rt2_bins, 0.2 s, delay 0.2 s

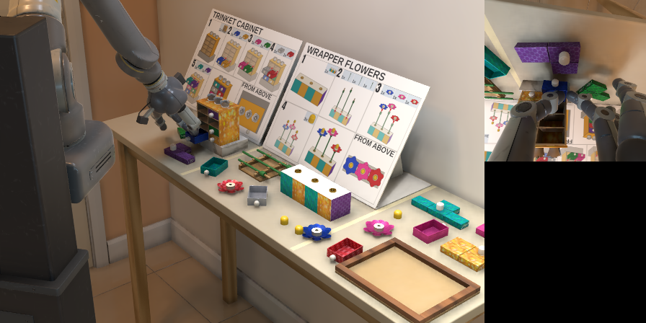R 652 -80 860, 44 -29 -85, 57 82 2, 2, tips 0 -13 176, 30 94 176, 0 12 179, -30 93 176. Base. Camera -1094 -684 1680, 86 23 -45, 25 -97 -2

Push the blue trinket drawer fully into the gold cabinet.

0 125 131 135 128 128 128 231 128 128 128 128 135 122 128 127 128 128 135 123 128 128 128
